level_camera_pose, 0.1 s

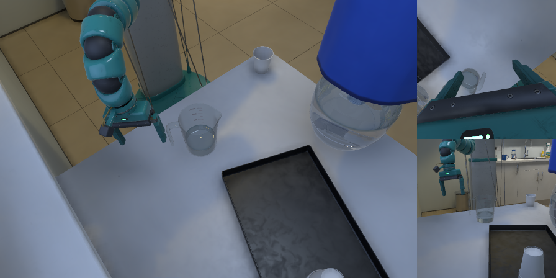R -214 693 468, 14 98 -10, -99 15 5, 110. Camera 1584, -4 83 55, 100 5 0
R446673367514598490401515505110

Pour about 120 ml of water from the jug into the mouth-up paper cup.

R445675365514598483403510480110
